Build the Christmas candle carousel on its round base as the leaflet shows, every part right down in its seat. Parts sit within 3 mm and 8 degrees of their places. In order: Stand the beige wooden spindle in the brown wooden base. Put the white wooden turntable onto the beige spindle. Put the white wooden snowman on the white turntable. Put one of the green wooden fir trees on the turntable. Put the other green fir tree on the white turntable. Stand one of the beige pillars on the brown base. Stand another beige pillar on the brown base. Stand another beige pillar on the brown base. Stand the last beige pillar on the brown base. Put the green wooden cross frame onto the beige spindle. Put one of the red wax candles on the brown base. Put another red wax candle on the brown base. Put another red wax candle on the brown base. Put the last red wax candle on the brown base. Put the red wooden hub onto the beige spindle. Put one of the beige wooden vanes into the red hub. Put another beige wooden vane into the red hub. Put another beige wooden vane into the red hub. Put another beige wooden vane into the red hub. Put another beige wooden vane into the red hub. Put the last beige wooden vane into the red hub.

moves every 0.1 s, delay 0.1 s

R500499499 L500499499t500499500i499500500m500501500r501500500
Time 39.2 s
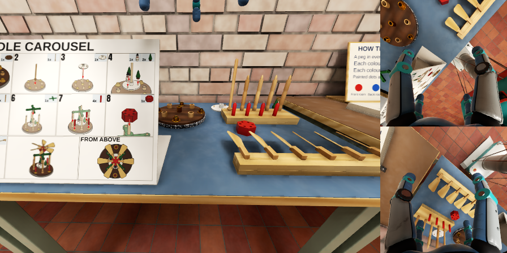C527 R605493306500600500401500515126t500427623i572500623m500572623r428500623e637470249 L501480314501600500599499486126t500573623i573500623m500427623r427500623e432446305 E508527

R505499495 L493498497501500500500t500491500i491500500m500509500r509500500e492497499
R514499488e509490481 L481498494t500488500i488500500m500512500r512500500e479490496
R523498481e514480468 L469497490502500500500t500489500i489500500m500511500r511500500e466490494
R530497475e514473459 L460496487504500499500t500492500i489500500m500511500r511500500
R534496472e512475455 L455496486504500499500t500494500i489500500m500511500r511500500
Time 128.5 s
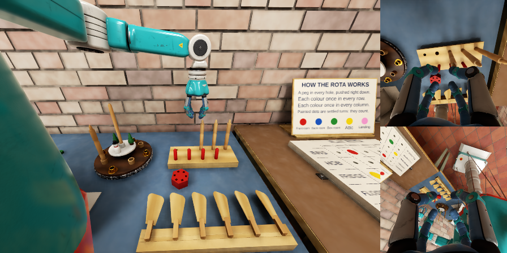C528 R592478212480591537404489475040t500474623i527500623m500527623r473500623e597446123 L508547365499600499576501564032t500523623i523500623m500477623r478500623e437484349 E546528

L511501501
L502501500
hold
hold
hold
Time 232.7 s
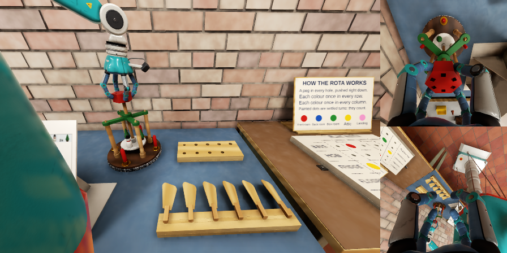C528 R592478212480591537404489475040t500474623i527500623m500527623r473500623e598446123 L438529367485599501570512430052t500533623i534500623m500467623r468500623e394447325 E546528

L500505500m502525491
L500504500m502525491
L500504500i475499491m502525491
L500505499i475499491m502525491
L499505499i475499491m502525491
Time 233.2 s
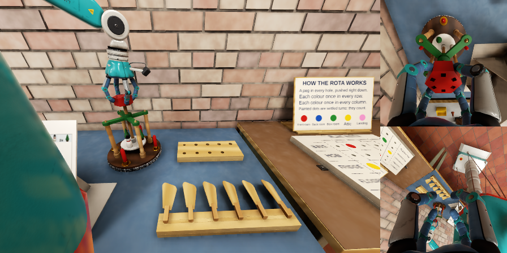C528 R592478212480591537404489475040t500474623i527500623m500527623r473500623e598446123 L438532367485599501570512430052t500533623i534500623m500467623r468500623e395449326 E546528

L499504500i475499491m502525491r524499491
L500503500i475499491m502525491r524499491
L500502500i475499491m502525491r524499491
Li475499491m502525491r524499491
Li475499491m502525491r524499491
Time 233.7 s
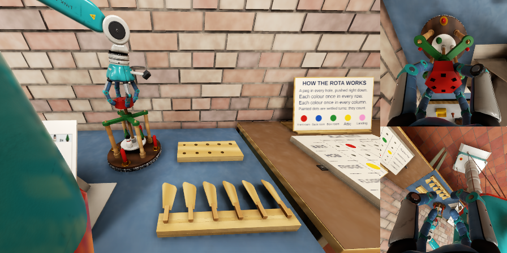C528 R592478212480591537404489475040t500474623i527500623m500527623r473500623e598446123 L438534367484599502570512430052t500533623i534500623m500467623r468500622e395450326 E546528

Li475499491m502525491r524499491
Lt500483494i482499495m502522492r517499495
Lt500490498i487499498m502517496r507499499
Lt500508504i515500504m501497504r485500505
Lt500527503i547500496m500478504r459500499
Lt500534500i558500487m500462500r446500490
Lt500530497i542500487r456500486
Lt500515497i519500490m500478496r475500488
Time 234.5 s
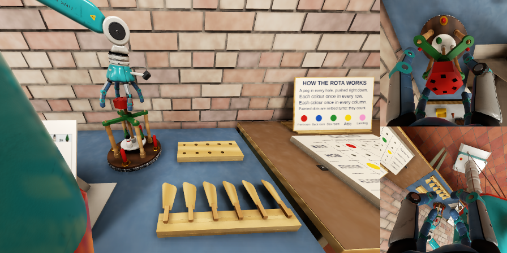C528 R592478212480591537404489475040t500474623i527500623m500527623r473500623e598446123 L438535367484599501570512430106t500561626i580500620m500442627r425500622e395450326 E546528

Lt500507498i511500492r489500493
Lt500504499r491500493
L500497500i506500495
L500488500t500501500
L501480500500499500500t500499500
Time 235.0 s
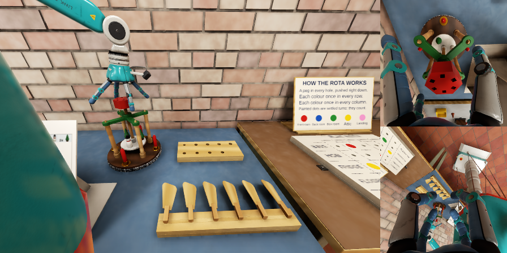C528 R592478212480591537404489475040t500474623i527500623m500527623r473500623e598446123 L438534367485599501570512430126t500574623i596500609m500428623r405500609e395450326 E546528

L507482500501497500500
L516488500503495500500
L529493499507490502500
L540497496511485503500
L546502491513483502500
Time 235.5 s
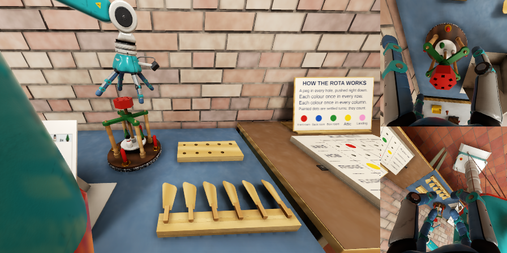C528 R592478212480591537404489475040t500474623i527500623m500527623r473500623e598446123 L448527366482598507578518440126t500573623i595500610m500428623r404500609e396452328 E546528

L546507488513483502500
L542517489509487502500e531537526
L537526491505492501500e533536522
L530527494503496500500
L522523496
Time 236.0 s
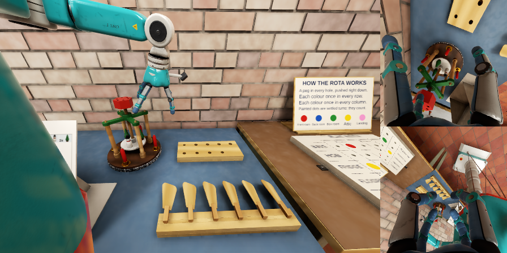C528 R592478212480591537404489475040t500474623i527500623m500527623r473500623e597446123 L470537362477595518589529463126t500573623i595500610m500427623r404500609e411472342 E546528

L512513498
L504504499
hold
hold
hold
L504505490499508500500t500491500m500508500
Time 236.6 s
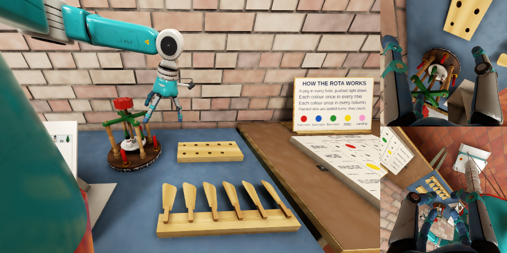C528 R592478212480591537404489475040t500474623i527500623m500527623r473500623e597446123 L475542361477595519589529464126t500573623i595500610m500427623r404500608e417479344 E546528

L509512481497518501500t500488500m500512500
L511516475496525501500t500489500
L510517473496529501500t500492499m500510499
L509517472496531501500t500493500m500510500
L508516474495532501500t500494500m500511500
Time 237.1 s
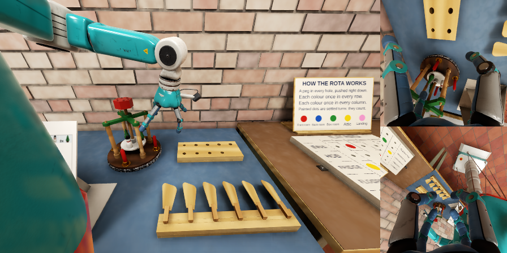C528 R592478212480591537404489475040t500474623i527500623m500527623r473500623e597446123 L480549351482596521570527434105t500559623i595500610m500440624r404500608e419484345 E546528

L507514475495532501500t500494500m500511500
L506513476495531501500t500494500m500511500
L504513476495531501500t500493500m500511500
L503512477495532500500t500493500m500512500
L503512477495532500500t500492500m500512500
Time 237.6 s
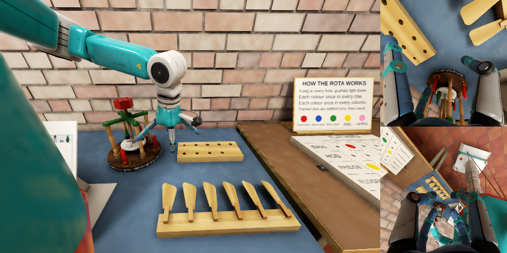C528 R592478212480591537404489475040t500474623i527500623m500527623r473500623e597446123 L484558338493598520519521404080t500550623i595500610m500456624r404500608e420488344 E546528

L502511477495531501500t500493500m500512500
L501511477496531501500t500489500m500513500
L501511477496532501500t500488500m500513500
L501510476495532501500t500488500m500512500
L500510476495531501500t500487500m500507500
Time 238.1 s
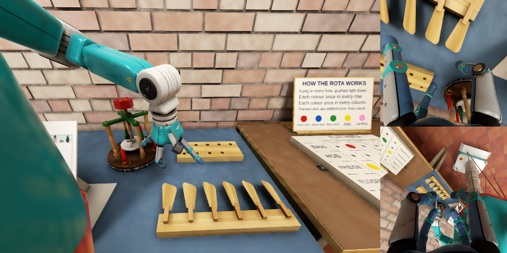C528 R592478212480591537404489475040t500474623i527500623m500527623r473500623e597446123 L485565325501599513459512410048t500536623i595500610m500474624r404500608e421492344 E546528

L500510475495531501500t500487500m500505499
L499510474495532501500t500497499i501500499m500506498
L499511473496532501500t500494497i499500500m500512495r503500502
L499512472496532501500t500497499i501500499m500503499r500500501
L498512470495531501500t500491497i500500499m500508496r502500502
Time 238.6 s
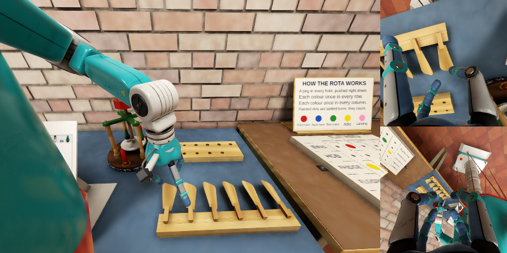C528 R592478212480591537404489475040t500474623i527500623m500527623r473500623e597446123 L485572311503600502414504449023t500522622i594500610m500485622r404500609e425496344 E546528

L498513469495530501500t500487495i499500501m500513492r504500503
L498513474497524501500t500501502i503500497m500494503r499500499
L499512482498516500500t500505504i503500497m500490505
L499508490498508500500t500507504r496500497
Li503500497m500494502
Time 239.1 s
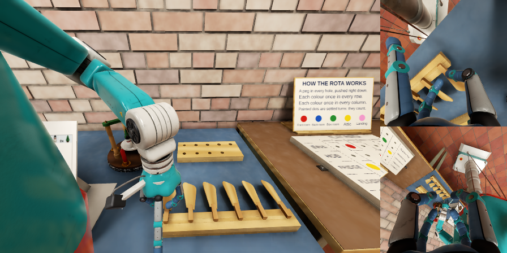C528 R592478212480591537404489475040t500474623i527500623m500527623r473500623e597446123 L485580296501600494400500495014t500516622i592500612m500488621r406500610e432504343 E546528

L499500499
hold
hold
hold
L501505501
L501511501501499500500
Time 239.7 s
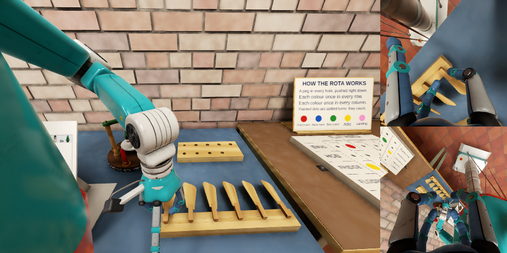C528 R592478212480591537404489475040t500474623i527500623m500527623r473500623e597446123 L485581295500600493400500497023t500518623i592500612m500482623r403500608e432505343 E546528

L500513500
L500511500
L500506500500500499500
hold
hold
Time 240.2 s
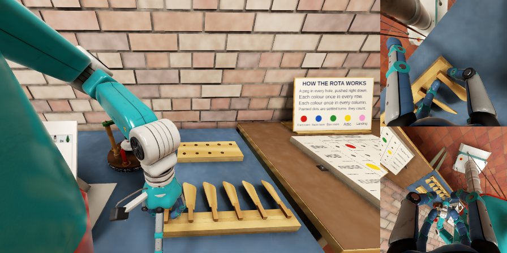C528 R592478212480591537404489475040t500474623i527500623m500527623r473500623e597446123 L485587296501600494400501496023t500518623i592500612m500482623r404500608e432508341 E546528

L500499500t500496500i505500496m500505500
Lt500495500
Lt500495500m500506500
Lt500495500m500506500
Lt500495500m500506500
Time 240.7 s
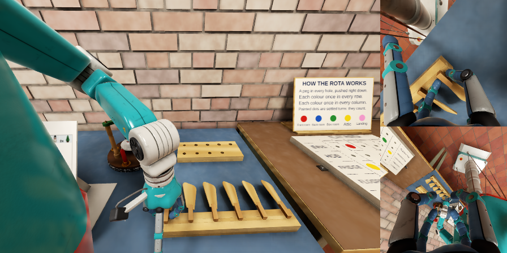C528 R592478212480591537404489475040t500474623i527500623m500527623r473500623e597446123 L485587296501600494400501496014t500514623i595500610m500486624r404500608e432508341 E546528

Lt500495500m500506500
Lt500498499m500504498
Lt500496497i499500501m500507495r502500502
Li497500503r504500503
Lt500494497i496500503m500509496r505500504
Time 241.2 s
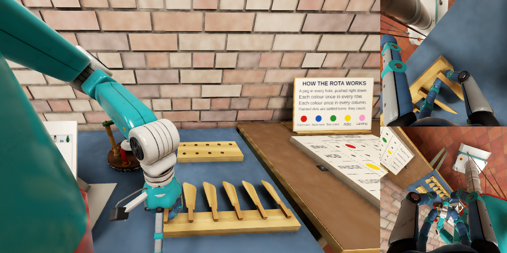C528 R592478212480591537404489475040t500474623i527500623m500527623r473500623e597446123 L485587296501600494400501496008t500511624i596500609m500489624r404500609e432508341 E546528

Lt500494498i496500503
Li497500502r505500504
Li495500503r505500504
L499497500i495500504
L499489500
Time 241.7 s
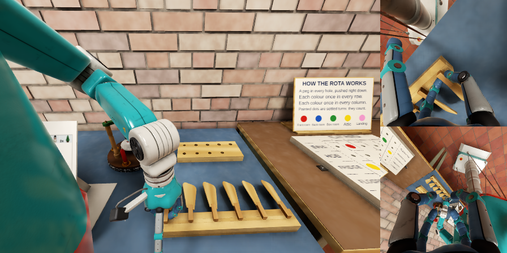C528 R592478212480591537404489475040t500474623i527500623m500527623r473500623e597446123 L485587296501600494400501496008t500511624i590500614m500489624r411500614e432508341 E546528

L500479501
L500475507
L499475516i501500499
L498471526500496501500
L497466534500491501500
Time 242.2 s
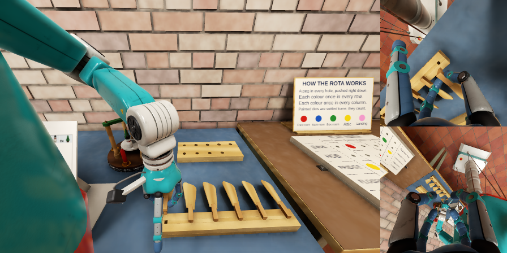C528 R592478212480591537404489475040t500474623i527500623m500527623r473500623e597446123 L485577299501600494400501496008t500510624i586500616m500489624r413500616e430500344 E546528

L496464537501487501500i499500500r499500499
L496464537501484501500
L496463537501481501500
L495462537501479501500i499500501r501500501
L494462535501478501500
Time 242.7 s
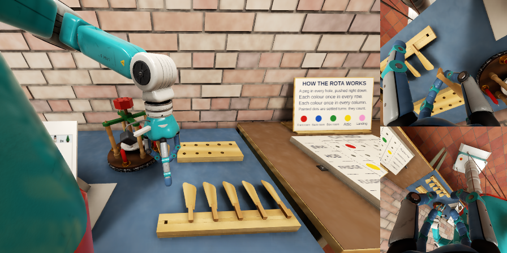C528 R592478212480591537404489475040t500474623i527500623m500527623r473500623e597446123 L483558319501600496405500470008t500510624i586500616m500489624r412500615e419479345 E546528

L493461534501477501500
L491460532501476501500r499500499
L489459530501475501500
L483460528501475502500
L478462527501476502500r501500500
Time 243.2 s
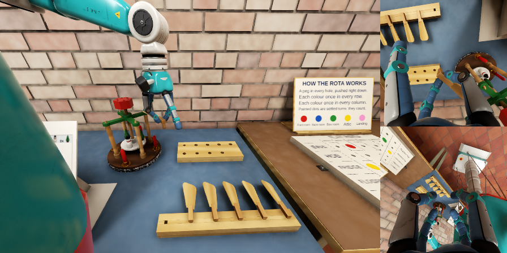C528 R592478212480591537404489475040t500474623i527500623m500527623r473500623e597446123 L479536338501600498428499431008t500510624i585500617m500489624r413500616e409463340 E546528

L470468526501476501500
L463475525501476501500r502500501
L458483524501476501500
L455489524501477501500
L454495523501479501500e482487475
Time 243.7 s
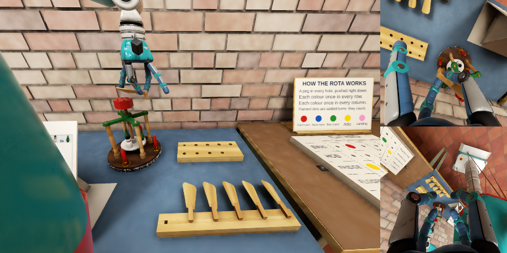C528 R592478212480591537404489475040t500474623i527500623m500527623r473500623e598446123 L461520352500600500466500406008t500510624i585500617m500489624r414500616e396449327 E546528

L453499522501481502500
L454501521501482501500
L457504519500484501500
L469507514501490501500
L481508508501495501500
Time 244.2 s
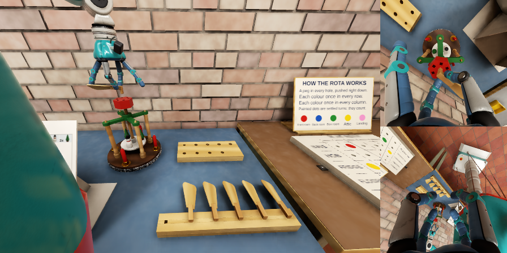C528 R592478212480591537404489475040t500474623i527500623m500527623r473500623e598446123 L436520364498600500502500400008t500510624i585500617m500489624r414500616e389443316 E546528

L491505503500497500500
L498502500500499500500
hold
hold
L500499500
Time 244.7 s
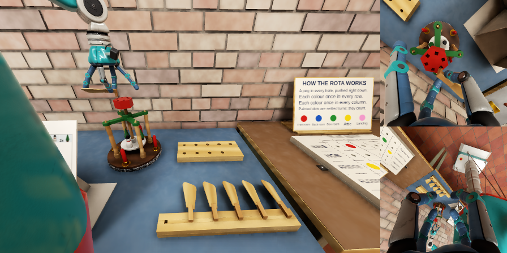C528 R592478212480591537404489475040t500474623i527500623m500527623r473500623e598446123 L431523366498600501507501400008t500510624i585500617m500489624r414500616e388443315 E546528

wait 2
L499500500
L498502500
L498503499500500499500
L498503499
L499503500
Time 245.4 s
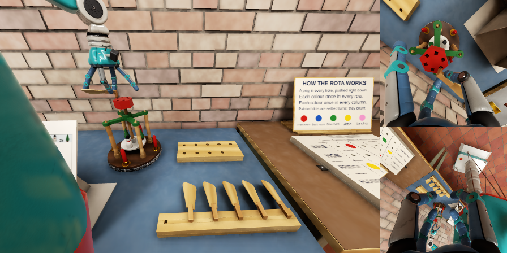C528 R592478212480591537404489475040t500474623i527500623m500527623r473500623e598446123 L430524366498600501507501400008t500510624i585500617m500489624r414500616e388443315 E546528

L500504500
L500504500500501500500
L500504500
L499505500500501500500
L499505500500502500500
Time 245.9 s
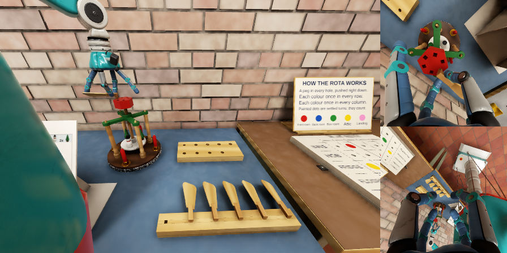C528 R592478212480591537404489475040t500474623i527500623m500527623r473500623e598446123 L430527366498600501506501400008t500510624i585500617m500489624r414500616e389443316 E546528

L500504500
L500503500
hold
L500500500
hold
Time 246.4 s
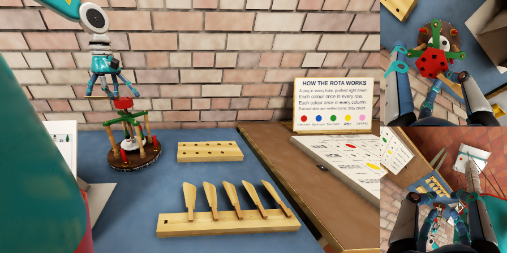C528 R592478212480591537404489475040t500474623i527500623m500527623r473500623e598446123 L430529366498600501505501400008t500510624i585500617m500489624r414500616e389444317 E546528

hold
L500499500500504500500
L499499501500507500500
L499499501500505500500
hold
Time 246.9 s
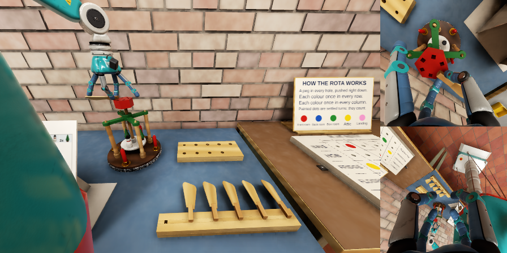C528 R592478212480591537404489475040t500474623i527500623m500527623r473500623e598446123 L430529367498600501499501400008t500510624i585500617m500489624r414500616e389444317 E546528

L500499500
hold
Lt500496498m500507497
Lt500499499m500502499
L500498500t500501500m500499500
Lt500502500m500498500
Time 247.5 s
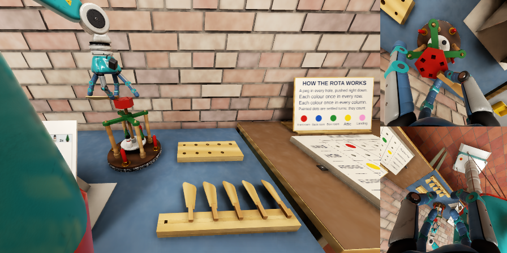C528 R592478212480591537404489475040t500474623i527500623m500527623r473500623e598446123 L430529367498600501498501400009t500511624i585500617m500489624r414500616e389444317 E546528

Lt500503500m500497500
Lt500504500m500496500
Lt500506499i505500496m500493499r495500497
Li508500494m500495499r493500495
Li509500493r492500494
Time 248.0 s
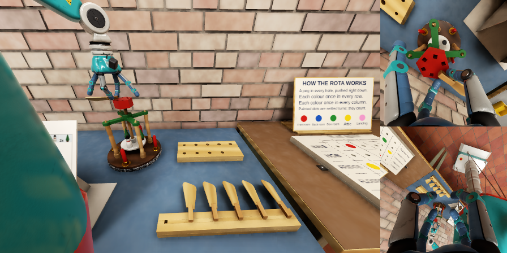C528 R592478212480591537404489475040t500474623i527500623m500527623r473500623e598446123 L430529367498600501498501400020t500517623i587500616m500484624r412500615e389444317 E546528

Lt500501500r494500495
Li504500497
Li503500498
Lr498500499
hold
hold
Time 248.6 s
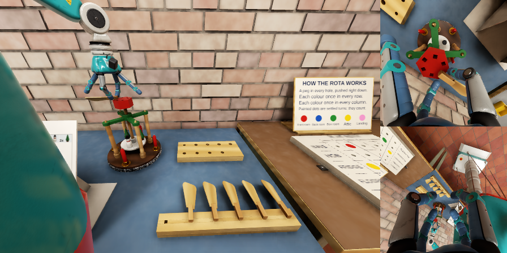C528 R592478212480591537404489475040t500474623i527500623m500527623r473500623e598446123 L430529367498600501498501400024t500519623i596500608m500481623r403500608e389444317 E546528

L500491499
L503484496r499500499
L512485488
L521492478500499500500
L530498470500496500500
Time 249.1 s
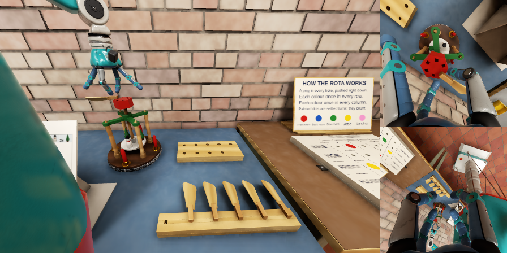C528 R592478212480591537404489475040t500474623i527500623m500527623r473500623e598446123 L434524363498600501498501400024t500519623i596500609m500481623r405500610e389443316 E546528

L536503466500491501500
L538509466499485501500
L538514468499480500500
L537521472499477500500
L536526474499475500500
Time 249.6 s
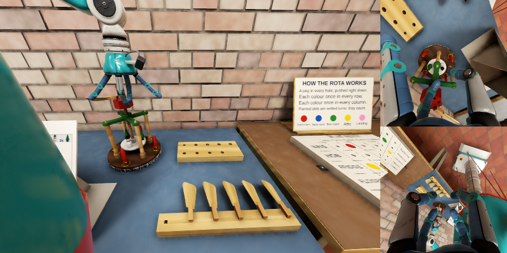C528 R592478212480591537404489475040t500474623i527500623m500527623r473500623e598446123 L454529346497600500524501403024t500519623i596500609m500481623r405500610e392446322 E546528

L534531476499474501500
L532534477500472501500
L531535477500471500500e531534527
L529534476499471500500e532534523
L528532473499471501500
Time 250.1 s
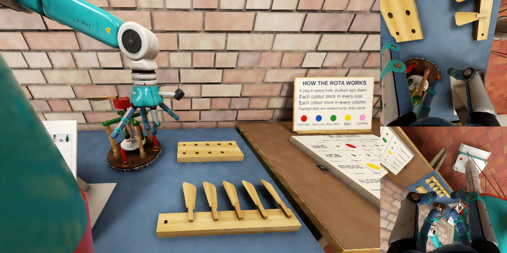C528 R592478212480591537404489475040t500474623i527500623m500527623r473500623e598446123 L473548333497600497568500427024t500519623i596500609m500481623r405500610e407464339 E546528

L527532470500471501500
L526531468500472500500
L525528466500473500500
L525526464500474500500
L525525463500476500500
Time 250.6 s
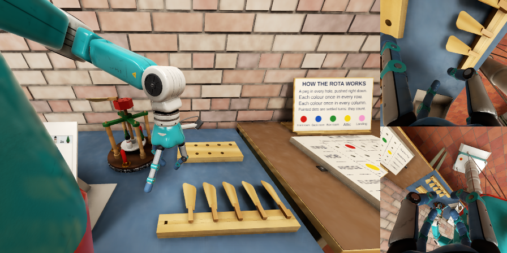C528 R592479212480591537404489475040t500474623i527500623m500527623r473500623e597446123 L488567315498600495596500471024t500519623i596500609m500481623r405500610e424487346 E546528

L524525462499479500500e534542494
L522523463499482500500
L517519471500488500500
L511515480500494500500
L505508490
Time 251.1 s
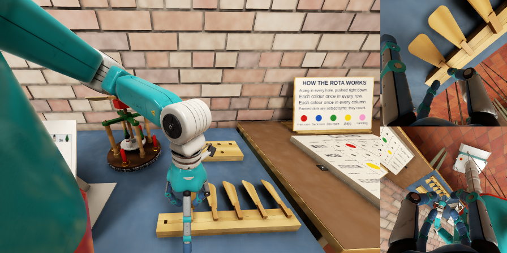C528 R592478213480591537404489475040t500474623i527500623m500527623r473500623e597446123 L499579297500600494600500503024t500519623i596500609m500481623r405500610e441508342 E546528

L501502497
hold
L499500500
hold
hold
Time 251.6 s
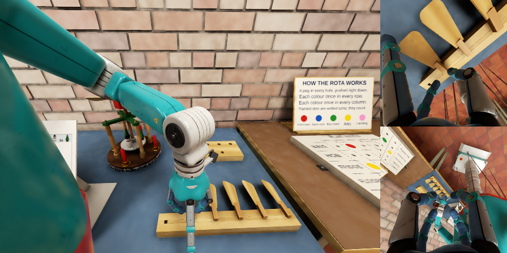C528 R592478212480591537404489475040t500474623i527500623m500527623r473500623e598446123 L500581296500600493600500504024t500519623i596500609m500481623r405500610e443512341 E546528

hold
L501504501
L502509501
L501511500
L501511500
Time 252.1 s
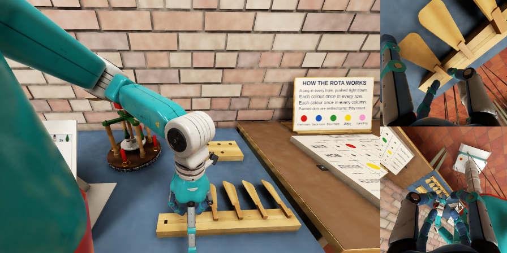C528 R592478212480591537404489475040t500474623i527500623m500527623r473500623e598446123 L501583296500600493600500504024t500519623i596500609m500481623r405500610e443512340 E546528

L500506500
hold
hold
Lt500496500m500505500r499500499
Lt500495500m500506500
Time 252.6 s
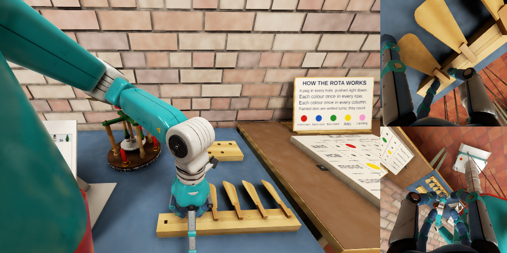C528 R592478212480591537404489475040t500474623i527500623m500527623r473500623e598446123 L501586296500600493600500504024t500519623i596500609m500481623r405500610e443514339 E546528

Lt500495500
Lt500495500m500506500
Lt500495500m500506500
Lt500495500m500506500
Lt500499499m500503498
